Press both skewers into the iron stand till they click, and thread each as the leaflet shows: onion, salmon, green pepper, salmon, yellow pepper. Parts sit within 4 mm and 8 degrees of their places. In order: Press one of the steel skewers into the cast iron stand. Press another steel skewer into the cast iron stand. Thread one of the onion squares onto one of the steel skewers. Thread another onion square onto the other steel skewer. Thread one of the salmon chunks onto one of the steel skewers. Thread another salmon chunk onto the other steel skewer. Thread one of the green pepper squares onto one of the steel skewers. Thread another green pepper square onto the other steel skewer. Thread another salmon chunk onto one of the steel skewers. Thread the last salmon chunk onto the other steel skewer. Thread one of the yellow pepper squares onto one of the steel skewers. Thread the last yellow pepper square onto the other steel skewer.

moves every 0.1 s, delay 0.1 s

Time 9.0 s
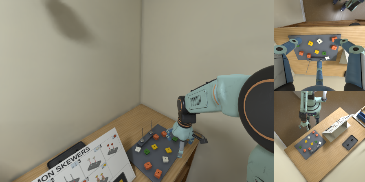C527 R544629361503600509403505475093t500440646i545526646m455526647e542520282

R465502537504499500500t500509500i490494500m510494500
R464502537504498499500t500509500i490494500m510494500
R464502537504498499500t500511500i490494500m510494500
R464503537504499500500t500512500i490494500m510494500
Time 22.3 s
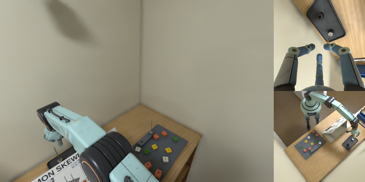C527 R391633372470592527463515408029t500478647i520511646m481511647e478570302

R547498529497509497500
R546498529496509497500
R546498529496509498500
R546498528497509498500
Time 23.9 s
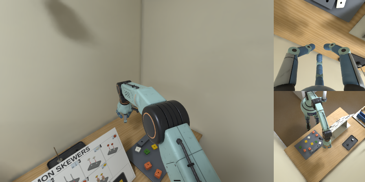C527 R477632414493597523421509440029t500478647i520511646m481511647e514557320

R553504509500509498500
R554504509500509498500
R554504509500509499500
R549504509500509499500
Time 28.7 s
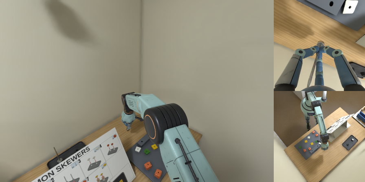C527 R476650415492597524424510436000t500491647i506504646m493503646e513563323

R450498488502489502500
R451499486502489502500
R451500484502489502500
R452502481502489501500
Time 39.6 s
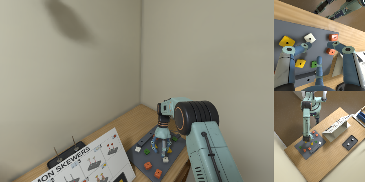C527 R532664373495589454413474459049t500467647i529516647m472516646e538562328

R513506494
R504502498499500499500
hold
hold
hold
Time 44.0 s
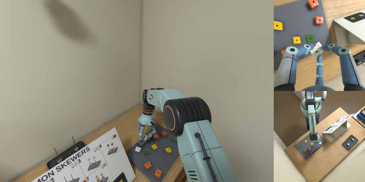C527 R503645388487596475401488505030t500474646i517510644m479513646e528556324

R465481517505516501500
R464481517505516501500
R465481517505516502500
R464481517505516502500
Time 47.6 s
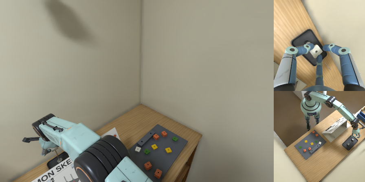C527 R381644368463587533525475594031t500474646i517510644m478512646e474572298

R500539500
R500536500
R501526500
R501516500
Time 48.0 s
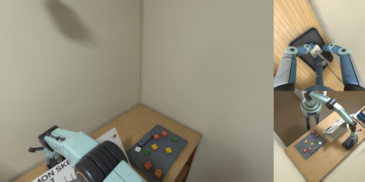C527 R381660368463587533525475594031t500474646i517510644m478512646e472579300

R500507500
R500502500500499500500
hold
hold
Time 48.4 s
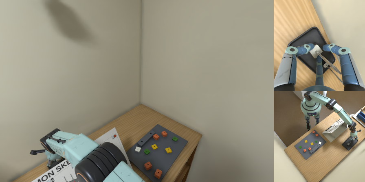C527 R381663368462587533524475594031t500474646i517510644m478512646e472581300

Rt500503499m504495498
Rt500501500m501498500
Rt500499500i501501500m499501500
Rt500497500i503502500m497502500
Rt500495500i505503501m496502500
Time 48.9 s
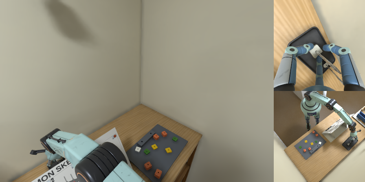C527 R381663368462587532524475594032t500473647i517510644m478513647e472581300

Rt500494500i508504502m494503500
Rt500497500i508504502m496502500
Ri506503502
R500498500i504502501
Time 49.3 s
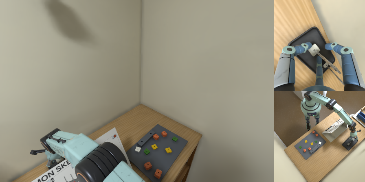C527 R381663368462587532524475594045t500467647i524514645m473516647e472581300

R500487500
R500473500500499499500
R500458500501493498500i501501500
R500450501501487496500
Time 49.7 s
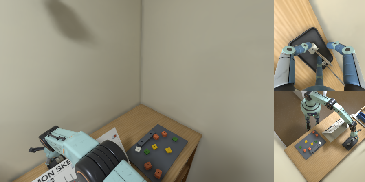C527 R381657368463587532523475594048t500467647i527516646m472516647e473578300

R504449504501484495500
R511453507501483495500
R525466515502483496500
R538480523503484496500
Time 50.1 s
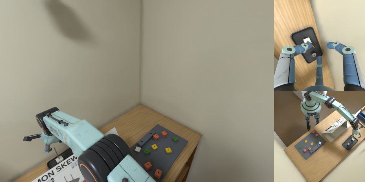C527 R383635369462589526500472596049t500468647i528516646m472516647e476572301

R545487526503484496500
R547488527503484496500
R547489527503484497500
R547490527503484497500
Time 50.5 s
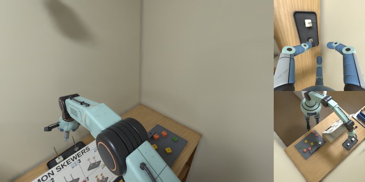C527 R401628380461590521475468591049t500468647i528516646m472516647e487562306

R548490529503484497500
R548490529503484497500
R547490528504484497500
R547490527504484497500
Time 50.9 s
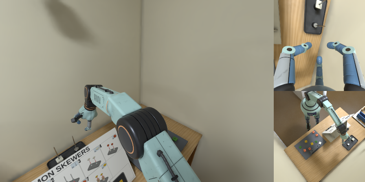C527 R422623392460590516453465581049t500468647i528516646m472516647e498559312

R547492525503483497500
R547496523502483497500
R544503518501483497500
R541509511500483497500
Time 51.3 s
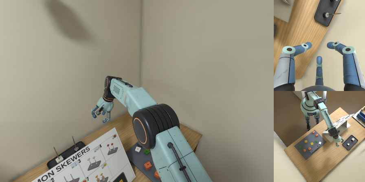C527 R443620403461591511433463565049t500467647i528516646m472516647e507561319

R537516503498484496500
R534521498497484496500
R530527494496485497500
R529531490495485497500
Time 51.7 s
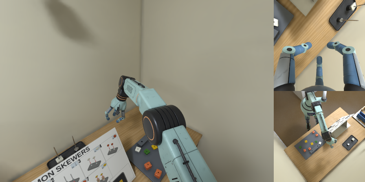C527 R460626405464593499417468546049t500468647i528516646m472516647e514565325

R528531488494485497500
R527532487494485497500
R526533487494485498500
R527532487493486499500
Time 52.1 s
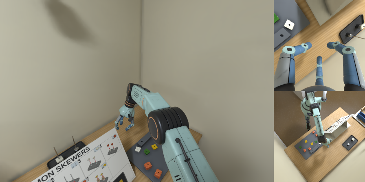C527 R472640400470594484407475528049t500467647i528516646m472516647e518569328

R527533487493486499500
R527532488493485500500
R526532488493485500500
R526531488493487501500
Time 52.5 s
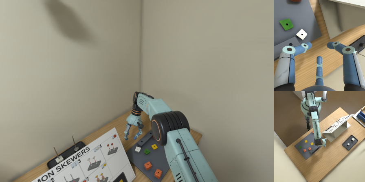C527 R484655394475592468403477509049t500467647i528516646m472516647e521577332

R521525490494489501500
R515519492496492501500
R508510496498496500500
hold
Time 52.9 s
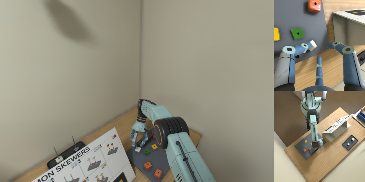C527 R494666389480588457403476495049t500467647i528516646m472516647e524585335

R500500500
hold
R500501500
R500506499500499500500
R501513498
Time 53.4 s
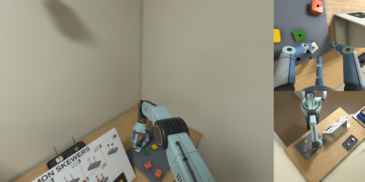C527 R494667389481588456403476494049t500468647i528516646m472516647e524586336

R501516499
R501516500
R500512500
R500507500
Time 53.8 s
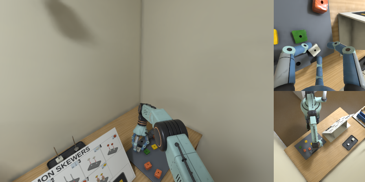C527 R495673388481588456403476493049t500468647i528516646m472516647e524589336

R500504500
Rt500499500
R499502500
Rt500498501m499500500
Rt500504501i495497500m504497500
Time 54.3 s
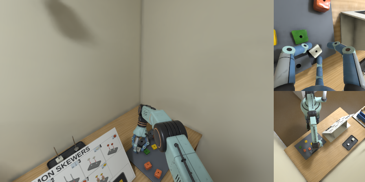C527 R495675389482588456403476493048t500468646i528516646m472516646e524590337

Rt500501501i499499500m501499500
Rt500504499i494496498m506496498
Rt500505498i492495497m508495497
Ri493496498m507496498
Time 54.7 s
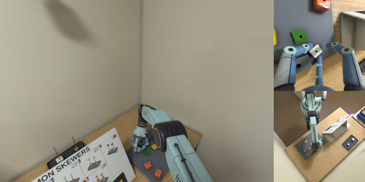C527 R495675389482588456403476493040t500472646i524514646m476514645e524590337

hold
R500498500t500504500i498499500
R500488500m503496499
R499477501t500504499i499499500
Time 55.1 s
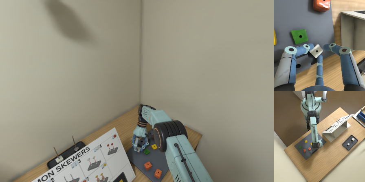C527 R495674388482588456403476493032t500474646i518511644m479513645e524590336

R495468504501504499500t500504499
R490466508503508498500t500502499i501501501m501496500
R485469511504512497500
R482474513505514497500
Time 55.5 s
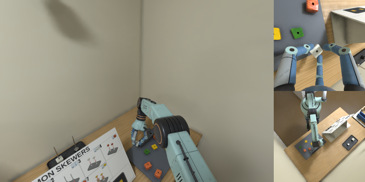C527 R492661391480590460402478500032t500474646i518510645m478513646e524583335

R481476513506515497500m503497499
R481476513505515498500
R482476514505515499500
R481476514505516499500
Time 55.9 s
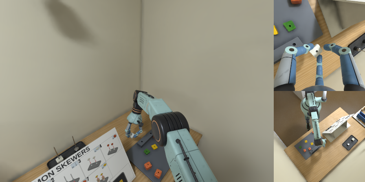C527 R483650397476593473404481521033t500474646i519511645m478513646e521577332

R481477513505516499500
R480477512505515500500
R479478511504516500500
R477481509503517500500
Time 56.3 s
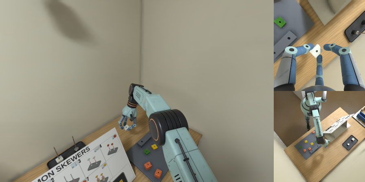C527 R475640403472595486411480542033t500473646i519511645m478513646e519572330

R475484507503517501500
R474486504503516501500
R472488501502516501500
R470491499502517501500
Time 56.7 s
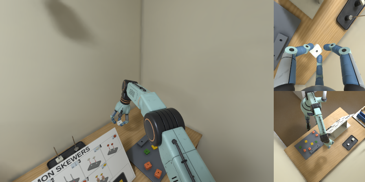C527 R463633406469595497425477562033t500473646i519511645m478513646e514569327

R467494496501518501500
R466498492500517502500
R464501490500517502500
R462501489500517502500
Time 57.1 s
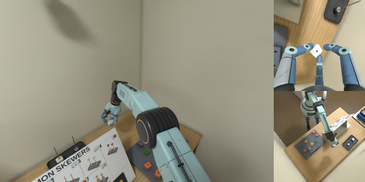C527 R449631404467594506444476579033t500473646i519511645m478513646e509566323

R463502488499517502500
R463503488499517503500
R463503488499517503500
R462502488499517503500
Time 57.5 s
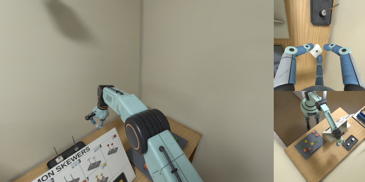C527 R432632399467593513467475591033t500473646i519511645m478513646e501565318

R462502488499517503500t500503500i499499500m503495499
R462503488500517504500t500504499m504494498
R464504488500517505500t500505499i498498499m505494497
R465504488500516505500t500506498i497498499m506494497
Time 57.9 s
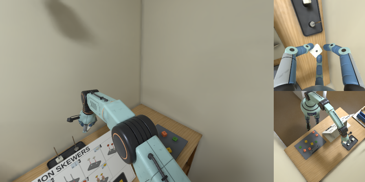C527 R416633393466592521493476597032t500473646i518510645m479512646e493567314

R464504488500516506500m505494498
R465506489501515506500t500505499i499500500m504495498
R472505491501513505500t500504499i501501501m503495499
R481503494501509504500t500503499i502502501m502496499
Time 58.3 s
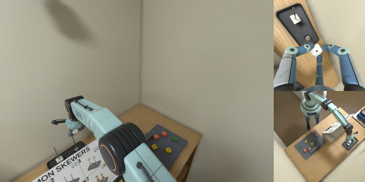C527 R401635389465589529518476595030t500474646i516509644m479512646e485571310

R490502497
R497501499500501501500
Ri501500500
R500499500
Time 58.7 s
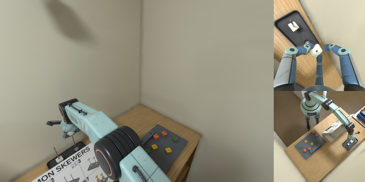C527 R397636388464588531524476594032t500474646i518511645m479513646e482573308

hold
R500501500
R501506499
R501511498501501500500
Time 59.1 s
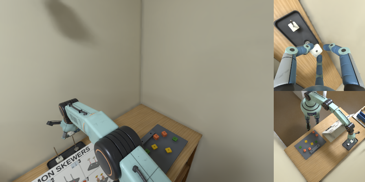C527 R397636388464588531524476594032t500474646i518510645m479513646e482573308

R501515498
R500519499
R500529500
R500538500
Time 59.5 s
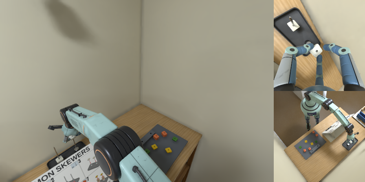C527 R397644387464587532525476594032t500474646i518510645m479513646e482573308

R500541500
R500536500
R500527500
R500516500
